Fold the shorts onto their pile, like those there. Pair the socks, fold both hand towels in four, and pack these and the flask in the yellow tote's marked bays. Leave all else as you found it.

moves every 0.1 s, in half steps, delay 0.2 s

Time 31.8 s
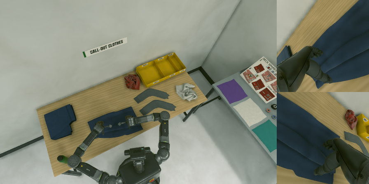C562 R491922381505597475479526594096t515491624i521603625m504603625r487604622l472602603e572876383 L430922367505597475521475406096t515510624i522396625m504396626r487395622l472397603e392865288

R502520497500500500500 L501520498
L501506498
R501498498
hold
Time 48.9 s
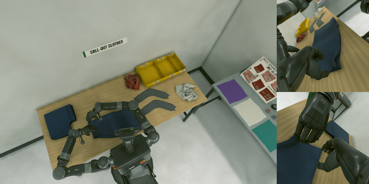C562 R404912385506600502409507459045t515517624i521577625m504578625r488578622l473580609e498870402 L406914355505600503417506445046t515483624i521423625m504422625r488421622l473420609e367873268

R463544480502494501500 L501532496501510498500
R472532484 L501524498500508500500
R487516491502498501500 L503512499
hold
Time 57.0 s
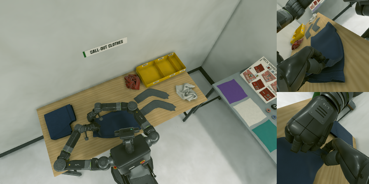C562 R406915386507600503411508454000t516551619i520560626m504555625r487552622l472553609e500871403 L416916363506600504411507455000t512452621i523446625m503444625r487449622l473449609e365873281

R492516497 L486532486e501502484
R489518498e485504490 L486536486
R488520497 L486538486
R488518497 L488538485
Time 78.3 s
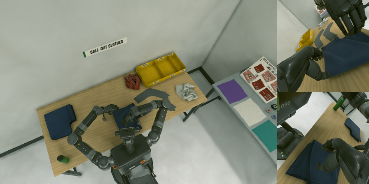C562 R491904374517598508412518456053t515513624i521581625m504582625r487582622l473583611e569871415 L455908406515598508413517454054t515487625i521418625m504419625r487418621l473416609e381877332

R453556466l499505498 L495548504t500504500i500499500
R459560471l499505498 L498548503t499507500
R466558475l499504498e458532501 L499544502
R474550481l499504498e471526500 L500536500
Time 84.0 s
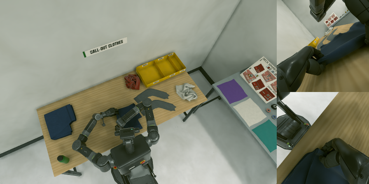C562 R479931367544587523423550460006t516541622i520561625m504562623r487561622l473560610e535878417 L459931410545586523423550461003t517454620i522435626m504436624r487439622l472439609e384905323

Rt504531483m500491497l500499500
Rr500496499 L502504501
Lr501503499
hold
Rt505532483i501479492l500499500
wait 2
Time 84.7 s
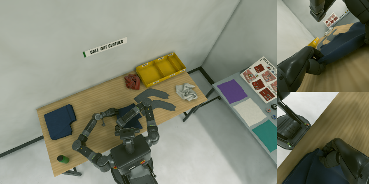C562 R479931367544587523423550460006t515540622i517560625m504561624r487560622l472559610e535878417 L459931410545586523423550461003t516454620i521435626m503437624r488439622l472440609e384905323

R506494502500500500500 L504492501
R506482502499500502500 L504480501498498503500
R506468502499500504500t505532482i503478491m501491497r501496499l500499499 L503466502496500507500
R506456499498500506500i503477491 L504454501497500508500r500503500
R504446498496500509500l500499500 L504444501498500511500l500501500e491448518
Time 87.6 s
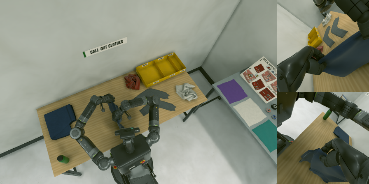C562 R470878378508600504411509455004t517543622i522562626m505561626r487557622l472557610e549861417 L449878421500598519411509455003t518455621i524437626m504438624r487441622l472442609e390857341

hold
hold
hold
hold
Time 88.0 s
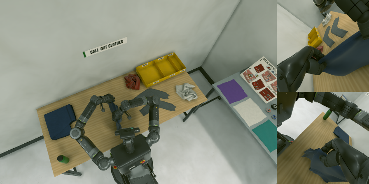C562 R470878378508600504411509455004t517543622i522562626m505561626r487557622l472557610e549861417 L449878421500598519411509455003t518455621i524437626m504438624r487441622l472442609e390857341

R502494497 L501494498
R502482497e492502497 L502480497502500501500e509514508
R502462494e486498493 L502460497e520520513
R500448493502500501500e482488488 L501446496502498501500e529510514
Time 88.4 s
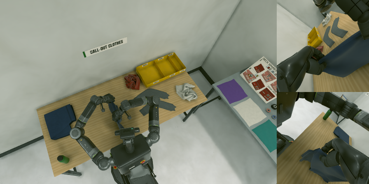C562 R470875378508600504411509455004t517543622i522562626m505561626r487557622l472557610e549861417 L449875421500598519411509455003t518455621i524437626m504438624r487441622l472442609e390858341

R502444494e484480487 L501444496e533498512
R502448497e486478488 L501448498e533492512
R500458500e491480489 L500458500e529488510
R499466502e491482489 L499468502e527490506
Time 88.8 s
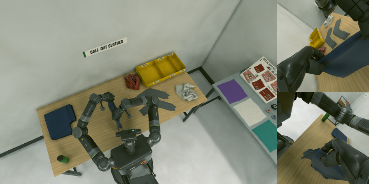C562 R470864377508600505411509455004t517543622i522562626m505561626r487557622l472557610e545857414 L450864421499598520412509454003t518455621i524437626m504438624r487441622l472442609e397858344

R497474501498500499500e493488488 L499476502500500500500e528494504
Re494500491 Le523504506
R499498497 L500498500
hold
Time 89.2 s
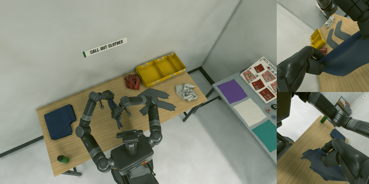C562 R470860378508600504411509455004t517543622i522562626m505561626r487557622l472557610e544854412 L449860421500598520411509454003t518455621i524437626m504438624r487441622l472442609e402857345

hold
hold
hold
L501496496500500500500
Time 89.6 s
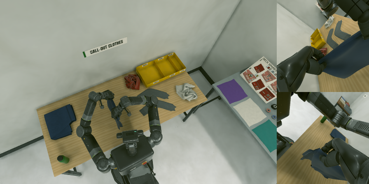C562 R470860378508600504411509455004t517543622i522562626m505561626r487557622l472557610e544855412 L449861421500598519411509454003t518455621i524437626m504438624r487441622l472442609e402858345

hold
B501505500
B503515500
B505525500
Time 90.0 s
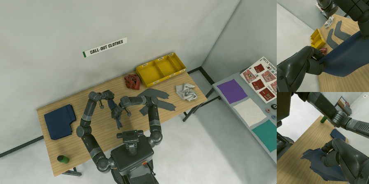C562 R469860378508600504411509454004t517543622i522562626m505561626r487557622l472557610e543855412 L449861421499598519411508454003t518455621i524437626m504438624r487441622l472442609e401858345

B506535500
B508544500
B510551500
B511556500
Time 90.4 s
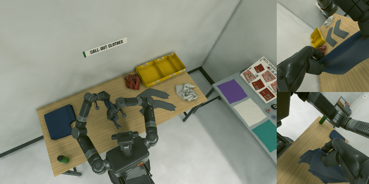C562 R455860373508600504411509455004t517543622i522562626m505561626r487557622l472557610e528855408 L435861417500598519411508454003t518455621i524437626m504438624r487441622l472442609e387858340

B512562499
B512563499
B512565500
B512565500
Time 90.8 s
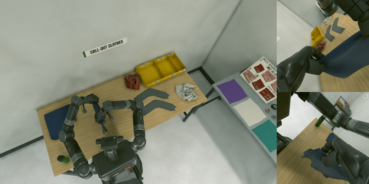C562 R430860366508600504411509455004t517543622i522562626m505561626r487557622l472557610e504855400 L409861410500598519411509455003t518455621i524437626m504438624r487441622l472442609e362858333

B512561500
B511558500
B510552500
B508544499
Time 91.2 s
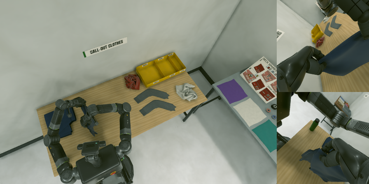C562 R403860358508600504411509455004t517543622i522562626m505561626r487557622l472557610e477855392 L383861401500598519411509454003t518455621i524437626m504438624r487441622l472442609e336858325

B507537500
B505528500
B503516500
B501507500
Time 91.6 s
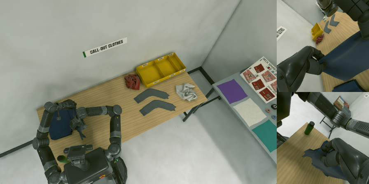C562 R386860353509600504411510455004t517543622i522562626m505561626r487557622l472557610e462855387 L366860396500598519411509455003t518455621i524437626m504438624r487441622l472442609e320858321

hold
hold
hold
hold
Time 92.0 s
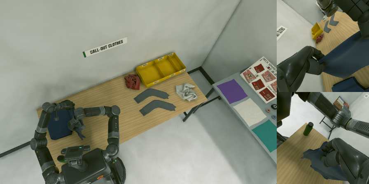C562 R386860353508600504411509455004t517543622i522562626m505561626r487557622l472557610e460855387 L366860396500598519411508455003t518455621i524437626m504438624r487441622l472442609e318858320

hold
R499498497 L499498497
hold
hold
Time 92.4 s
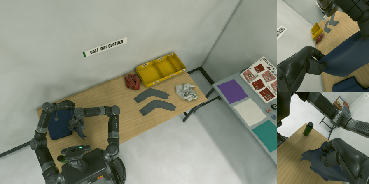C562 R385860352508600504411509455004t517543622i522562626m505561626r487557622l472557610e460855387 L365861396500598519411509455003t518455621i524437626m504438624r487441622l472442609e318858320

hold
hold
hold
hold
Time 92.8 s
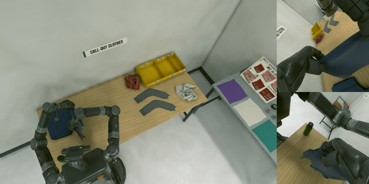C562 R386860353508600504411509455004t517543622i522562626m505561626r487557622l472557610e460855387 L365861396500598519411509455003t518455621i524437626m504438624r487441622l472442609e318858320

hold
hold
hold
hold
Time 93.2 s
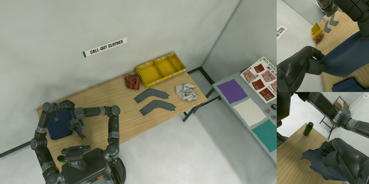C562 R386860353508600504411509455004t517543622i522562626m505561626r487557622l472557610e460855387 L365861396500598519411509455003t518455621i524437626m504438624r487441622l472442609e318858320

hold
hold
hold
hold
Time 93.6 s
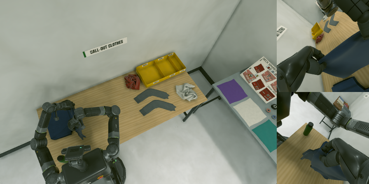C562 R386860353508600504411509455004t517543622i522562626m505561626r487557622l472557610e460855387 L365861396500598519411509455003t518455621i524437626m504438624r487441622l472442609e318858320

hold
hold
hold
hold
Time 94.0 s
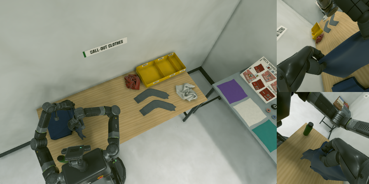C562 R386860353508600504411509455004t517543622i522562626m505561626r487557622l472557610e460855387 L365861396500598519411509455003t518455621i524437626m504438624r487441622l472442609e318858320

hold
hold
hold
hold
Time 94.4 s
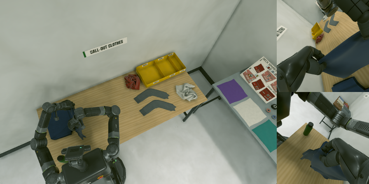C562 R386860353508600504411509455004t517543622i522562626m505561626r487557622l472557610e460855387 L365861396500598519411509455003t518455621i524437626m504438624r487441622l472442609e318858320

hold
hold
hold
hold
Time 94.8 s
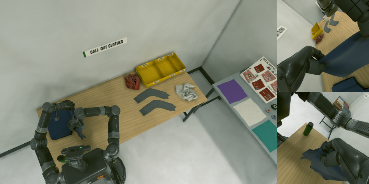C562 R386860353508600504411509455004t517543622i522562626m505561626r487557622l472557610e460855387 L365861396500598519411509455003t518455621i524437626m504438624r487441622l472442609e318858320

hold
hold
hold
hold
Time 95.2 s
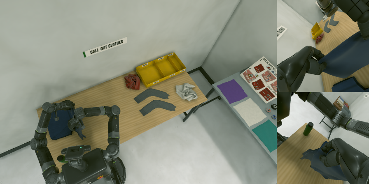C562 R386860353508600504411509455004t517543622i522562626m505561626r487557622l472557610e460855387 L365861396500598519411509455003t518455621i524437626m504438624r487441622l472442609e318858320

hold
hold
hold
hold
hold
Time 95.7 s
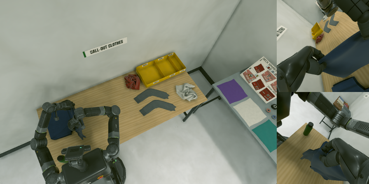C562 R386860353508600504411509455004t517543622i522562626m505561626r487557622l472557610e460855387 L365861396500598519411509455003t518455621i524437626m504438624r487441622l472442609e318858320

hold
hold
R494498508 L494496508502500501500
R487498523 L487498523505498503500
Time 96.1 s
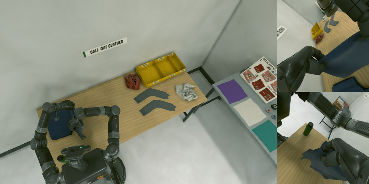C562 R386860353508600504411509455004t517543622i522562626m505561626r487557622l472557610e460855387 L365861396500598519411509455003t518455621i524437626m504438624r487441622l472442609e318858320

R480500537 L481500536508498503500
R477502545 L476502544509498504500
R472506549 L471504548511498505500
R471508551 L472508549510496507500
